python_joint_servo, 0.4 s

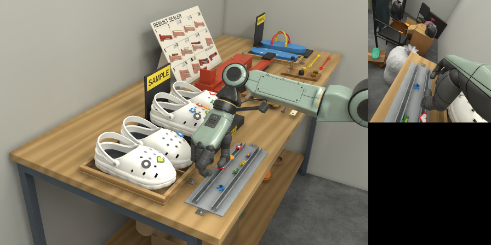R joints -9 15 80 39 -89 -74, 530 205 25, -7 4 -100, 7 100 3, 20, tips 22 28 129, 23 84 131, 8 52 90, -13 49 80. Torso joints 771. Base. Camera 76 963 644, 52 -71 -47, -80 -60 2
arm.servo_j([-0.152, 0.256, 1.398, 0.674, -1.555, -1.299])
arm.gripper.move(0.020)
arm.move_thumb(0.022, 0.028, 0.129)
arm.move_index(0.023, 0.084, 0.131)
arm.move_middle(0.008, 0.052, 0.090)
arm.move_ring(-0.013, 0.049, 0.080)
torso.move(0.771)
base.move(0.000, 0.000, 0.000)

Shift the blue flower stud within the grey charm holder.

arm.servo_j([-0.149, 0.327, 1.252, 0.693, -1.627, -1.471])
arm.gripper.move(0.021)
arm.move_index(0.022, 0.083, 0.131)
